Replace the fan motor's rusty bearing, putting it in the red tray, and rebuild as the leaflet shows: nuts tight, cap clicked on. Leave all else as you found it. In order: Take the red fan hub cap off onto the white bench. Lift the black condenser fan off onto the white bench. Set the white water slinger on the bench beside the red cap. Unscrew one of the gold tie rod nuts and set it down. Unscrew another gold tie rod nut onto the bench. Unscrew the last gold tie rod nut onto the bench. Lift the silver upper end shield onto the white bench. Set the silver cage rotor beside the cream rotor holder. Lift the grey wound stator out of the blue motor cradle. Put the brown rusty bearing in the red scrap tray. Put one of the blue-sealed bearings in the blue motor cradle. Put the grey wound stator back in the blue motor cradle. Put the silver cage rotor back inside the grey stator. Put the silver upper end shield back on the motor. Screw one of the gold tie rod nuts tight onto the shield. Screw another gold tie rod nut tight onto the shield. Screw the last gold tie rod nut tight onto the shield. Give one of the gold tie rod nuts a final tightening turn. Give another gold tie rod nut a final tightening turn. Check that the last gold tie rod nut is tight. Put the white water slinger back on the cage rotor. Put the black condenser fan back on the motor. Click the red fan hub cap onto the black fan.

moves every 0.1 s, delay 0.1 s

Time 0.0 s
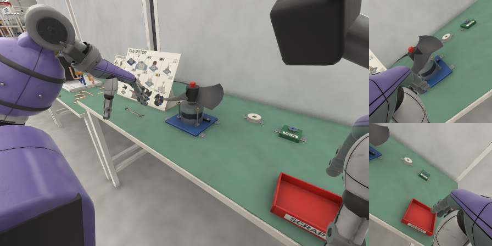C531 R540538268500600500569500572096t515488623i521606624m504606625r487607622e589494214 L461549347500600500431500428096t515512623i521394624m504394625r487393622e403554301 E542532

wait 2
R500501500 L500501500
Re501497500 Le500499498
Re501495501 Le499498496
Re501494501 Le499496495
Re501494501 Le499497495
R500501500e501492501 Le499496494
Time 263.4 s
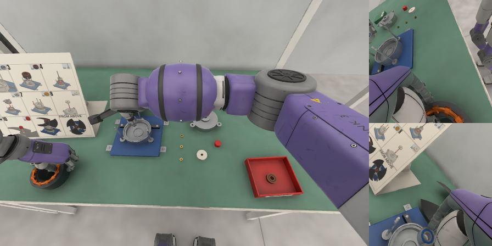C555 R457607326500600499454501589015t515526624i515568626m507544565r490542558e544553294 L402623291473596494409473469015t515469624i520438625m503438625r487447619e373529231 E504555

R500528500t500504499m500500501r500500501e498526489
R500522500
R500514500m500500502
hold
R501502500
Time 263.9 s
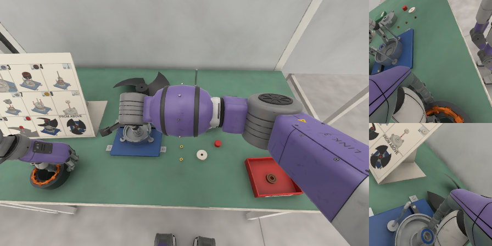C555 R457617326500600499454500589016t515525624i515569625m507544567r490542559e543561291 L402623291473596494409473469015t515469624i520438625m503438625r487447619e373529231 E504555

hold
hold
R500504501
R500509501
R500510500
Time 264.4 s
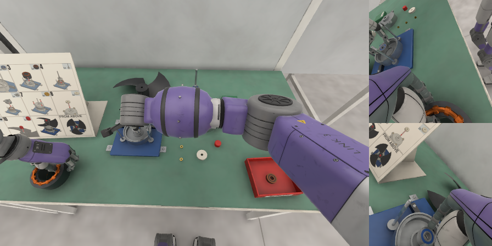C555 R457619326500600499454500589016t515525624i515569625m507544567r490542559e543562290 L402623291473596494409473469015t515469624i520438625m503438625r487447619e373529231 E504555

R500508500
R500504500
hold
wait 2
R500501501
hold
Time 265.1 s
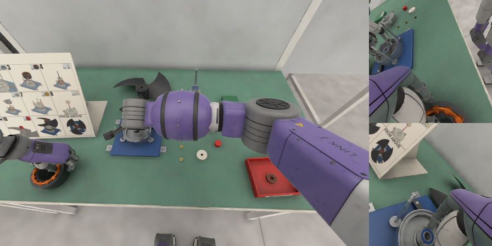C555 R457621326500600500454500589016t515525624i515569625m507544567r490542559e543563290 L402623291473596494409473469015t515469624i520438625m503438625r487447619e373529231 E504555

R500502500
R500502500
R500502500
R500501500
R500501500
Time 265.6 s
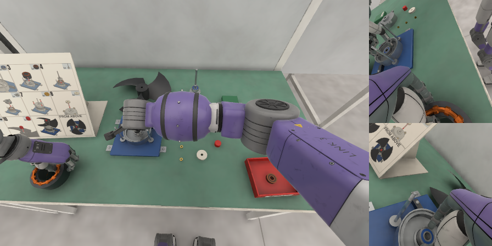C555 R457622326500600500454500589016t515525624i515568625m507544567r490542559e542563290 L402623291473596494409473469015t515469624i520438625m503438625r487447619e373529231 E504555

hold
hold
hold
Rt500502500i500498500
Rt500499500i500499500
Ri500501500
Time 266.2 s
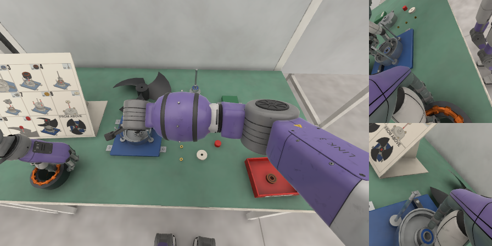C555 R457622326500600500454500589017t515525624i515569626m507544567r490542559e542563289 L402623291473596494409473469015t515469624i520438625m503438625r487447619e373529231 E504555

Rt500498500i500502500
Rt500498500i500503500
Rt500497500i500503500
Rm500500503r500499503
Rm500499505r500499505
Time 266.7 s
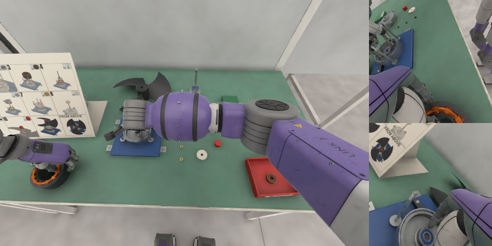C555 R457622326500600500454500589022t515521624i515573626m507544568r490542560e542563289 L402623291473596494409473469015t515469624i520438625m503438625r487447619e373529231 E504555

Rm500500505r500499505
hold
Rm500500502r500499502
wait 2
R500495500
R500488500
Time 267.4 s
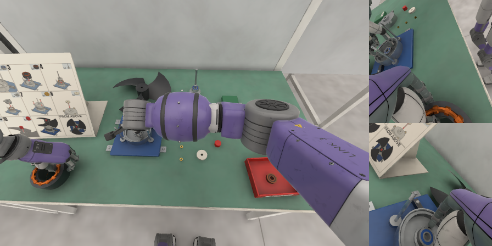C555 R457622326500600500454500589022t515521624i515573626m507543574r490540566e543563290 L402623291473596494409473469015t515469624i520438625m503438625r487447619e373529231 E504555

R500479500
R501472501
R500466500e502482509 L500498500
R500462500e502479510 L500495500
R500458500 L500493501
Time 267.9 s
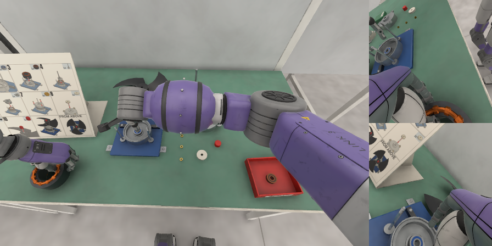C555 R457608326500600500454500589022t515521624i515573626m507543574r490540566e544556293 L402623291473596494409473469015t514468624i520438625m503438626r487447619e373529231 E504555

R502453500 L500489501
R508452501 L501483501
R517453502500501500500 L501477500
R534468505499503499500e528483505 L502468500
R548484507499504499500e541490501 L502462500
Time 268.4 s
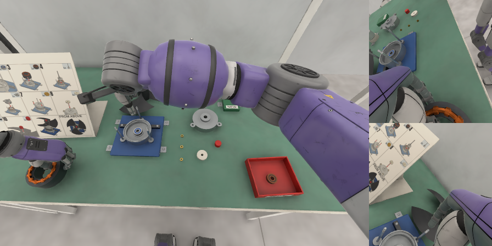C555 R462584327500600500455500589022t515521624i515573626m507543574r490540566e551546297 L402616291474596494409473469016t514469624i520438625m503438626r487447620e373529226 E504555

R555495509500505500500e548497496 L503461501
R557499509500505500500e550500491 L504462502
R556500509500505500500e548500488 L509464506
R555500509500504500500e547499485 L516468510
R556501509499504500500e546498482 L527476516499500502500
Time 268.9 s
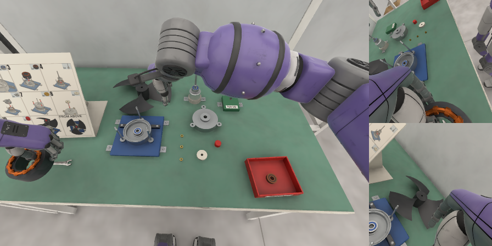C555 R491582331500600500463500593022t515521624i515573626m507543574r490540566e576545291 L404598292474596494409473469016t514468624i520438625m503438626r487447620e373529223 E504555

R557499509499505500500 L536483522499500503500
R557500509500505499500 L542490526499500503500
R557500509500505499500 L545495527499500503500
R555500508500505500500 L545498526
R556499508500505500500e535492472 L546498527499500502500
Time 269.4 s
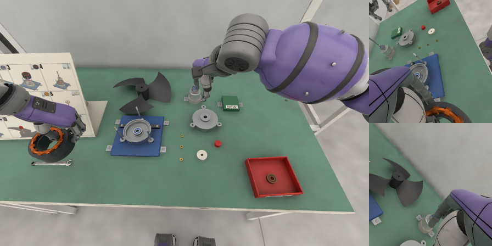C555 R520582335500600500470500596022t515521624i515573626m507543574r490540566e598543278 L424593304471595493410470469016t514468624i520438625m503438626r487446620e375526246 E504555

R556499509500505500500e532490472 L545497527499500503500
R557499509500505500500 L546496528
R556500509500504500500 L545497527500500503500e524494553
R557500509500505500500 L545497528e529493553
R556500508500505500500 L542496526499500503500e530494547
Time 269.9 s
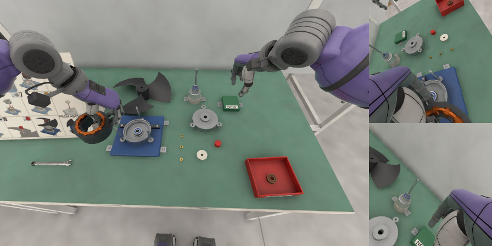C555 R549581339500600500478500598022t515521624i515573626m507543574r490540566e612539263 L448593318468594492411467469016t514468624i520438625m503438626r487446620e386524274 E504555

R554500507500505500500 L539497523e531497541
R549498507500504500500 L534496519500500502500e528497532
R541500506500503500500 L527498515500500502500e524498525
R530500505500502499500 L517501510e517499517
R519500503500502499500 L508504505e509501509
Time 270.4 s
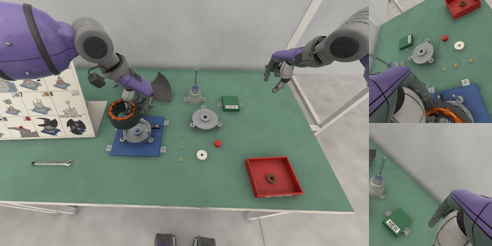C555 R574581342500600500486500599022t515521624i515573626m507543574r490540566e617536254 L465593328466594491411465470016t514468624i520438625m503438626r487446620e399524289 E504555

R509499501 L502502502e504500504
Le503499502
R500500499
L501497499499500502500t503463482r501504498
hold
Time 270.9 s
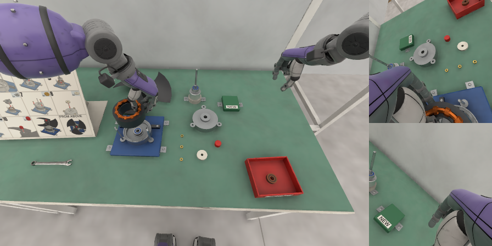C555 R578581343500600500487500599022t515521624i515573626m507543574r490540566e618536253 L467595329467594491411466470016t514468624i520438625m503438626r487446620e400525289 E504555

hold
L500496500500500502500
hold
L500499500499500500500
L499503501497500496500
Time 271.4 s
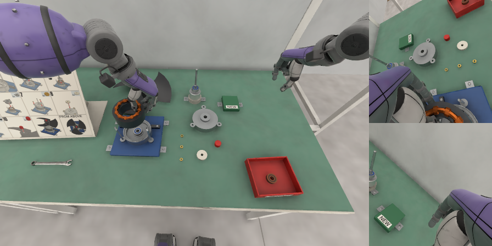C555 R578581343500600500487500599022t515521624i515573626m507543574r490540566e618536253 L466595329466594491411465470016t514468624i520438625m503438626r487446620e400525290 E504555

L498509501497500495500
L498515501497500496500
L499519500498500498500
L500520500
L501520499e503507503
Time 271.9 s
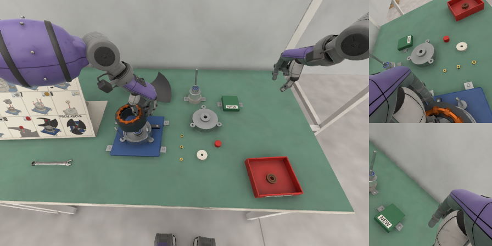C555 R578581343500600500487500599022t515521624i515573626m507543574r490540566e618536253 L466604329473596487409471471016t514468624i520438625m503438626r487446620e399531288 E504555

L501520500e504506503
L500518500e504507503
L501513500e503505502
L501508499e502503502
L501501500e501499501
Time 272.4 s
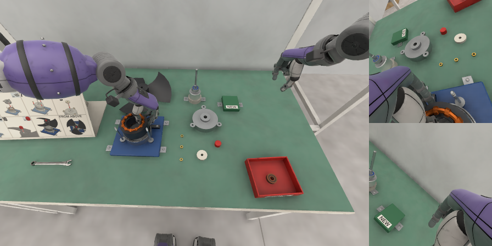C555 R578581343500600500487500599022t515521624i515573626m507543574r490540566e618536253 L466614329474596487409471471016t514469624i520438625m503438626r487446620e400534289 E504555

Le501498501
hold
hold
hold
L500498500
L500499500
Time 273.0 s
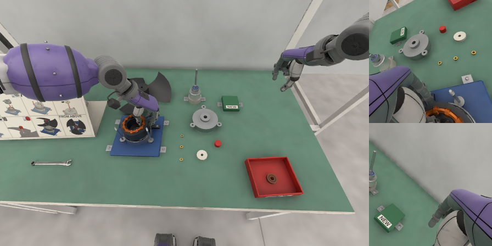C555 R578581343500600500487500599022t515521624i515573626m507543574r490540566e618536253 L466615329474596487409471471016t514468624i520438625m503438626r487446620e401535289 E504555

L501500500
L501501500
L501501500
L501501500
L501500500
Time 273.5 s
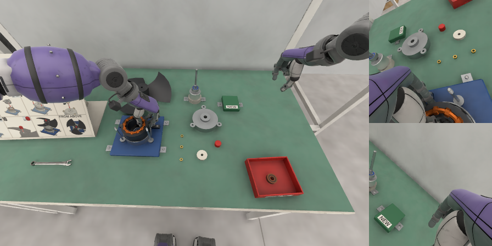C555 R578581343500600500487500599022t515521624i515573626m507543574r490540566e618536253 L466617329473596487409471471016t514469624i520438625m503438626r487446619e401536290 E504555

L500500500
hold
Lt504463482m500510496r501504498
L500500499
L500497500
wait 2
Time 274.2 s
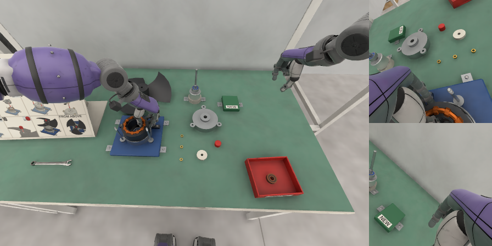C555 R578581343500600500487500599022t515521624i515573626m507543574r490540566e618536253 L466617329473596487409471471015t514469624i520438625m502438625r487446619e401536290 E504555

Lm501509497
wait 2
L500500500500500500500t502478492i500514495m501505498r501502499
Lt500498500i500501500m500501500r500501500
Lt500501500i500499500m500499500r500499500
Lt500501500i500498500m500498500r500498500
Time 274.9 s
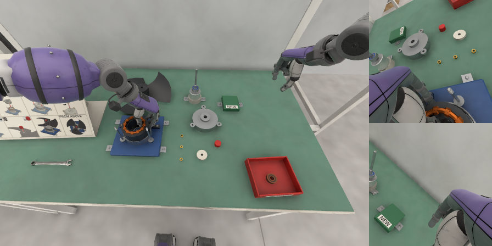C555 R578581343500600500487500599022t515521624i515573626m507543574r490540566e618536253 L466617329474596487409471471019t514471625i520436625m502437626r487446619e401536290 E504555

Lt500501499i500498500m500497500r500497500
Lt500501499i500498500m500497500r500497500
Lt500507500i500492500m500493500r500489501
Lt500508500i500492500m501493500r500488502
Lt501505501i501495500r500488502
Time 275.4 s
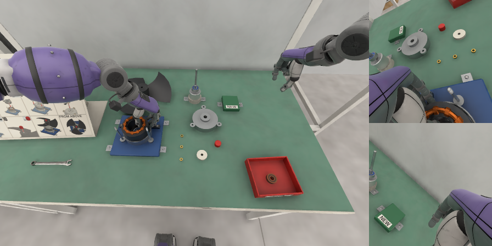C555 R578581343500600500487500599022t515521624i515573626m507543574r490540566e618536253 L466617329473596487409471471033t514477624i520429626m503430626r487435621e401536290 E504555

Li501500500m501498500
L500498500
L500493500
L500487500r500499500
L500481500
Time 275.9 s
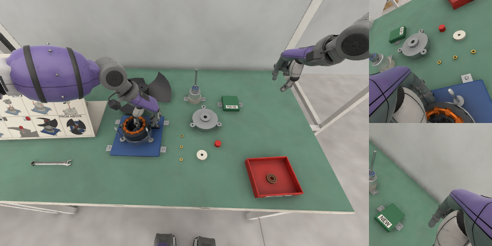C555 R578581343500600500487500599022t515521624i515573626m507543574r490540566e618536253 L466614329473596487409471471035t515479625i521428625m504428626r487428622e400535289 E504555

L500476499
L500473500
L500475500
L500482500
L500489500
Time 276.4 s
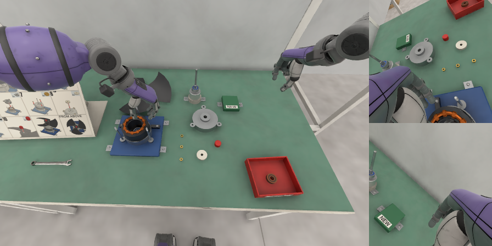C555 R578581343500600500487500599022t515521624i515573626m507543574r490540566e618536253 L466602329473596487409471471035t515479625i521429625m504428626r487428622e398530288 E504555

L500494500
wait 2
R500500500
Li500498500
Lt500507501i499491502m500507497r500504498
Lt500518501i497479501m501522480r501521487
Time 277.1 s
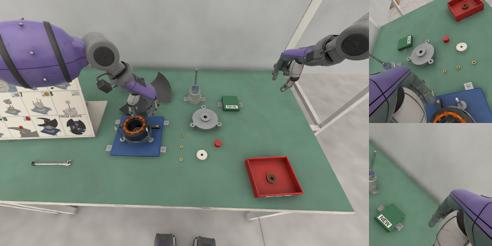C555 R578581343500600500487500599022t515521624i515573626m507543574r490540566e618536253 L466601329473596487409471471038t515480625i521425626m504430625r487429621e398530288 E504555

Lt500527499i495473498m502527460r502532466
Lt500526497i495477496m502518460r503525457
Li497487497m501504473r501509463
Lm501500489r501500480
Lm500500495r500499492
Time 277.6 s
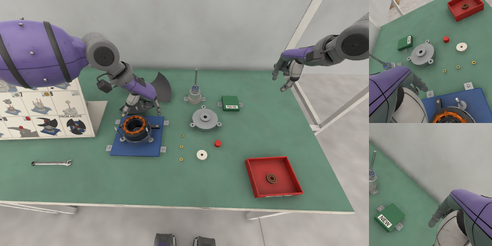C555 R578581343500600500487500599022t515521624i515573626m507543574r490540566e618536253 L466601329473596487409471471072t515512623i515394623m506456576r490460569e398530288 E504555

Lr500500497
Lt500497501i500503501
L500496500t500489502i500512502r500500499
L500488501t500489501i500517499
L503478504501498499500t500489500i500514495e500489500
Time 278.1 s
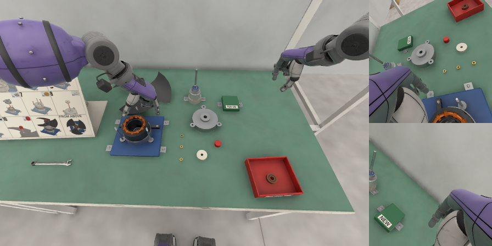C555 R578581343500600500487500599022t515521624i515573626m507543574r490540566e618536253 L466599329473596487409471471056t515503625i515407625m506456574r490460566e398529288 E504555

L507471508501496498500t500492497i500511488e502486502
L514470517502491496500t500490491i501511485
L522477526503486495500t500488483i501510489
L528487533504483494500t501491486i502510495
L530494536505482494500t501490491i501509499
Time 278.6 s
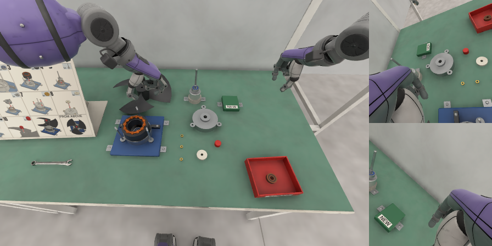C555 R578581343500600500487500599022t515521624i515573626m507543574r490540566e618536253 L477587341484598487415480451027t516485608i517428608m506456574r490460566e403525292 E504555

L530499536506481493500t501490497i501505500
L531500536506481493500t501489499i500504500e524500517
L531501536507481494500t500499499i501503498
L531500536508481495500t500494497i502511495m500500497r500499498
L530500535508482495500t500501500i500501500m501500500r500499500
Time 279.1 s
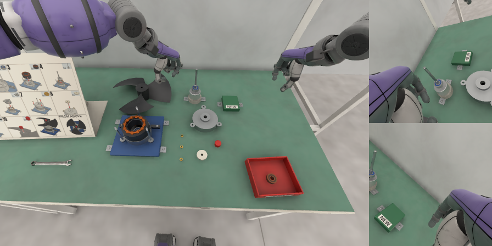C555 R578581343500600500487500599022t515521624i515573626m507543574r490540566e618536253 L492586358497600494434493426013t517475606i518436606m506457573r490460565e416525301 E504555

L530501535508482496500t500498501m500500501r500500501
L528501532508483497500t501498500i500500501m500500501r500501501
L525500528507485497500t501491497i501509496m500500497r500500497
L519501521506489498500t500498500i500501500m500500501r500500499e525501507
L512502514504493499500t500502501i499495502r500500501
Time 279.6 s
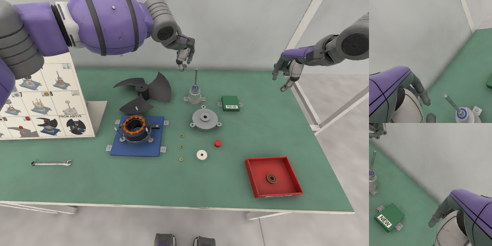C555 R578581343500600500487500599022t515521624i515573626m507543574r490540566e618536253 L507587374503600506457507410006t517469605i518439606m506457573r490460564e432527307 E504555

L507501508503496500500t500504502
L502502503501498500500
hold
hold
L501501499
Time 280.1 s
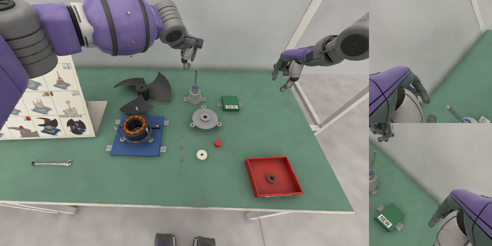C555 R578581343500600500487500599022t515521624i515573626m507543574r490540566e618536253 L508587376503600507460508409011t518472606i517434608m506457575r490460566e435528307 E504555

L507504498
L513508497
L515511497
L513512498
L507513499
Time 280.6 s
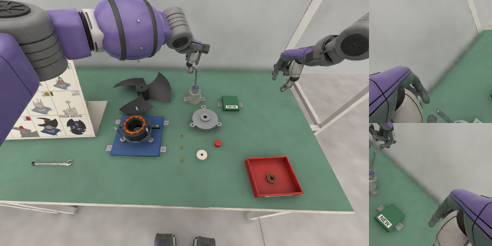C555 R578581343500600500487500599022t515521624i515573626m507543574r490540566e618536253 L513591374503600507460508409011t518472606i517434608m506457575r490460566e439530308 E504555

L502514499
L500513500
L500512500
L500507500
hold
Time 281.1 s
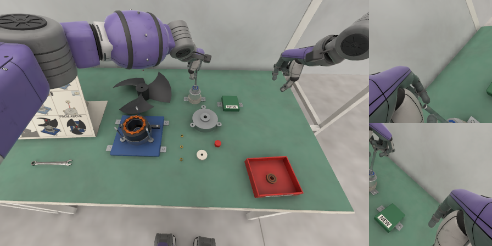C555 R578581343500600500487500599022t515521624i515573626m507543574r490540566e618536253 L514597374503600507460508409011t518472606i517434608m506457575r490460566e441534308 E504555

hold
L500500500t500497500i500503500
Lt500495500i501505500
Li501505500
Li501505500
Li500505500
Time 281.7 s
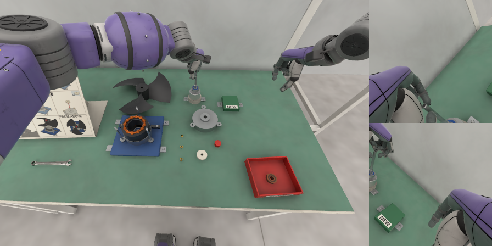C555 R578581343500600500487500599022t515521624i515573626m507543574r490540566e618536253 L514597374503600507460508409003t518467606i519440608m506457575r490460566e441534308 E504555

Lt500499500i500505500
Lt500498500i500505500
Lt500497500i501505500
Lt500496500i501505500
Lt500498498i500503498m500500499
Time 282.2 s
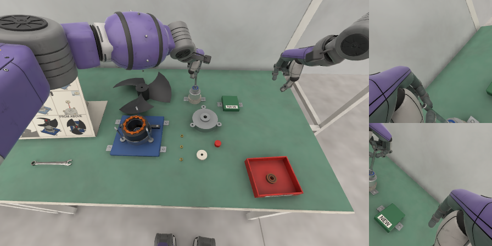C555 R578581343500600500487500599022t515521624i515573626m507543574r490540566e618536253 L514597374503600507460508409000t518465607i519446609m506457575r490460566e441534308 E504555

Lt501491494i502509493m500500497r500500497
Lt502485490i503515489
Lt502484490i502516489m500500497r500500497
Lt502482489i501517488m500500497r500500497
Li503517488m500500497
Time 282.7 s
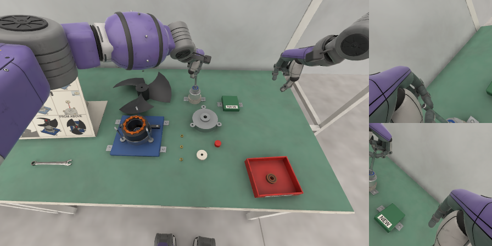C555 R578581343500600500487500599022t515521624i515573626m507543574r490540566e618536253 L514597374503600507460508409000t517464606i520446608m506457570r490460562e441534308 E504555

Lm500500497r500500497
Lt504482489m500500497r500499497
hold
Lm500500497r500499498
L500499500
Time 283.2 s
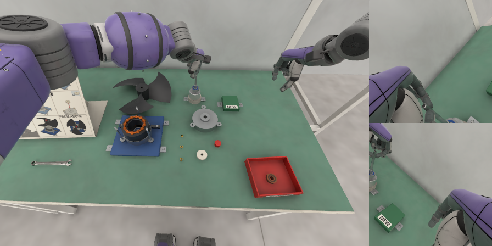C555 R578581343500600500487500599022t515521624i515573626m507543574r490540566e618536253 L514597374503600507460508409000t517464606i519446608m506457565r490458558e441534308 E504555

L500498500m500499497r500499498
L500497500
hold
L500496500
hold
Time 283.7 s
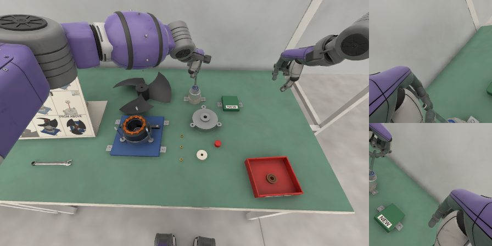C555 R578581343500600500487500599022t515521624i515573626m507543574r490540566e618536253 L514597374503600507460508409000t518464607i519446609m506456563r490458556e441534308 E504555

L500495500
L500495500
L500493500
L500491500
L500489500
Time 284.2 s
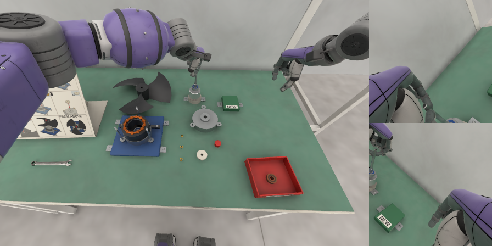C555 R578581343500600500487500599022t515521624i515573626m507543574r490540566e618536253 L514595374503600507460508409000t518464607i519446609m506456563r490458556e440533308 E504555

L500485499
L500484499e498489501
L500482500e499488501
L500483500e499490500
L500482500e499490500
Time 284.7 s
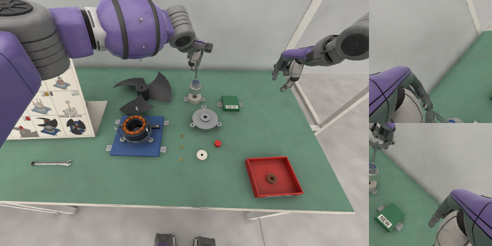C555 R578581343500600500487500599022t515521624i515573626m507543574r490540566e618536253 L514587374503600507460508409000t518464607i519446609m506456563r490458556e439528308 E504555

L500482499
L500483499
L500481500
L500481499
L500482499
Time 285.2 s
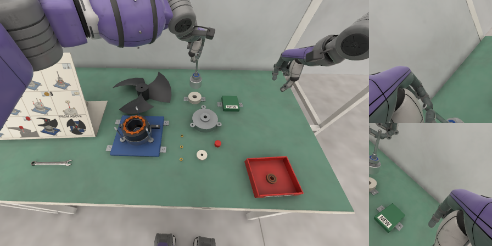C555 R578581343500600500487500599022t515521624i515573626m507543574r490540566e618536253 L514579374503600507460508409000t518464607i519446609m506456563r490458556e439524308 E504555

L499481499
L498482498
L496483496
L494484495500501500500
L491485493e488490497
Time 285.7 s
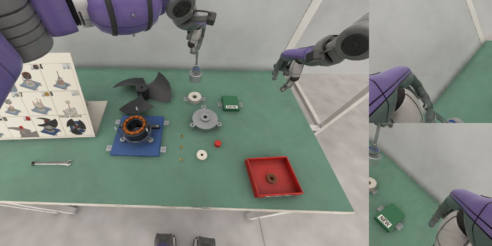C555 R578581343500600500487500599022t515521624i515573626m507543574r490540566e618536253 L512570373503600508459508409000t518464607i519446609m506456563r490458556e436520307 E504555

L489487490500501500500e485490496
L486490487499502500500e481493494
L483492485499503500500e478495492
L480496483500503500500e474497491
L478498480500502500500e471499489
